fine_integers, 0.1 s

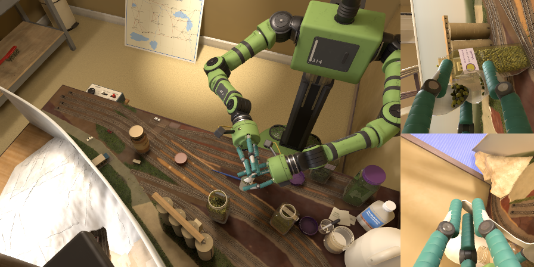R 707 -127 302, 87 48 1, 43 -76 -48, 15. L 686 -150 168, 51 -79 -33, -60 -5 -80, 41. Camera 1095 -78 1069, -49 -26 -83, -39 92 -6
70695,-12684,30164,-18302,-32,-16158,1511,68649,-15033,16815,-13793,21585,-18117,4138

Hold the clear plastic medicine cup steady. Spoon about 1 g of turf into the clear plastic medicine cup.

68559,-13817,30120,-16094,-77,-17466,1212,68671,-15002,16815,-13795,21571,-18119,3950
